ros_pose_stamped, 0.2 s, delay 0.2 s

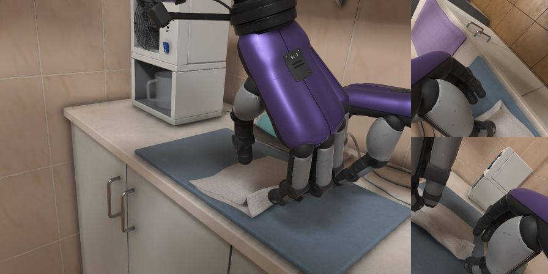R 839 -479 910, 33 26 -91, 64 64 42, 55, tips 26 42 218, 37 122 219, 7 122 219, -22 122 213, -48 127 191. L 696 -329 943, 47 7 -88, 61 69 39, 60, tips 26 -39 218, 37 -126 219, 7 -124 219, -22 -126 213, -48 -129 191. Camera 169 -255 1204, 93 5 -37, 8 -99 7
right_pose: {position: {x: 0.8394, y: -0.4791, z: 0.9098}, orientation: {x: 0.381, y: 0.899, z: 0.190, w: 0.105}}
right_gripper: {position: 0.0546}
right_thumb: {thumb_x: 0.0257, thumb_y: 0.0416, thumb_z: 0.2176}
right_index: {index_x: 0.0367, index_y: 0.1224, index_z: 0.2195}
right_middle: {middle_x: 0.0069, middle_y: 0.1224, middle_z: 0.2192}
right_ring: {ring_x: -0.0216, ring_y: 0.1224, ring_z: 0.2127}
right_little: {little_x: -0.0479, little_y: 0.1266, little_z: 0.1913}
left_pose: {position: {x: 0.6960, y: -0.3295, z: 0.9431}, orientation: {x: 0.371, y: 0.895, z: 0.127, w: 0.212}}
left_gripper: {position: 0.0599}
left_thumb: {thumb_x: 0.0261, thumb_y: -0.0389, thumb_z: 0.2175}
left_index: {index_x: 0.0368, index_y: -0.1259, index_z: 0.2191}
left_middle: {middle_x: 0.0071, middle_y: -0.1241, middle_z: 0.2190}
left_ring: {ring_x: -0.0220, ring_y: -0.1259, ring_z: 0.2130}
left_little: {little_x: -0.0479, little_y: -0.1292, little_z: 0.1910}

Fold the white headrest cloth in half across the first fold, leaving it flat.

right_pose: {position: {x: 0.8238, y: -0.4793, z: 0.9301}, orientation: {x: 0.379, y: 0.908, z: 0.156, w: 0.080}}
right_gripper: {position: 0.0562}
right_thumb: {thumb_x: 0.0258, thumb_y: 0.0406, thumb_z: 0.2176}
right_index: {index_x: 0.0367, index_y: 0.1231, index_z: 0.2195}
right_middle: {middle_x: 0.0070, middle_y: 0.1229, middle_z: 0.2192}
right_ring: {ring_x: -0.0216, ring_y: 0.1242, ring_z: 0.2127}
right_little: {little_x: -0.0478, little_y: 0.1271, little_z: 0.1913}
left_pose: {position: {x: 0.6954, y: -0.3116, z: 0.9623}, orientation: {x: 0.492, y: 0.800, z: 0.113, w: 0.325}}
left_gripper: {position: 0.0621}
left_thumb: {thumb_x: 0.0262, thumb_y: -0.0376, thumb_z: 0.2175}
left_index: {index_x: 0.0368, index_y: -0.1269, index_z: 0.2191}
left_middle: {middle_x: 0.0072, middle_y: -0.1260, middle_z: 0.2190}
left_ring: {ring_x: -0.0220, ring_y: -0.1267, ring_z: 0.2130}
left_little: {little_x: -0.0482, little_y: -0.1309, little_z: 0.1910}
